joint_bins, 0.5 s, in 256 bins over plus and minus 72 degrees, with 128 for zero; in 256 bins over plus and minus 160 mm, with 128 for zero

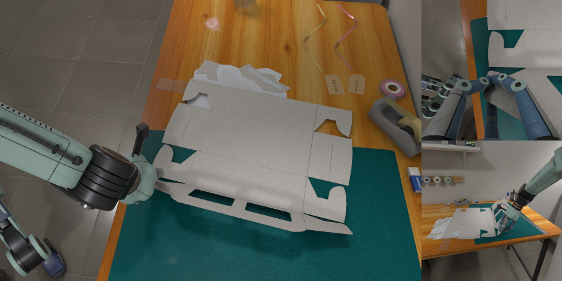R joints -37 41 78 26 58 15, 368 445 50, -33 35 -87, 94 16 -30, 0, tips 0 -5 145, 6 3 146, -7 4 145. Torso joints 151. Camera 748 318 720, -45 36 -82, 63 78 0

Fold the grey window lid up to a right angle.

121 145 87 98 151 142 34 128 128 128 128 128 128 128 128 128 128
